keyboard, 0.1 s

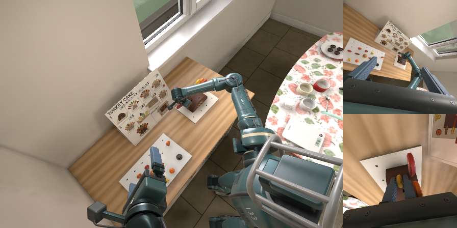R 15 1025 621, 25 94 24, -72 1 69, 17. L -108 462 92, -20 63 75, 53 -57 63, 110. Base. Camera 1114, -7 88 48, 100 8 0

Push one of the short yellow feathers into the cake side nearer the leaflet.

R> z6
